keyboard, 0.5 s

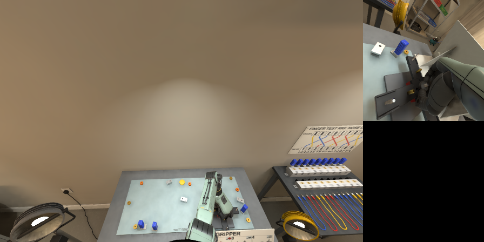R 260 984 334, -11 99 -9, 66 0 -75, 11, tips 23 35 129, 24 77 132, 8 54 89, -13 49 80. Base. Camera 1068, 0 60 80, 100 0 0

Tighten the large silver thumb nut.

> z6 thumb -2 -8 0 index -1 8 1
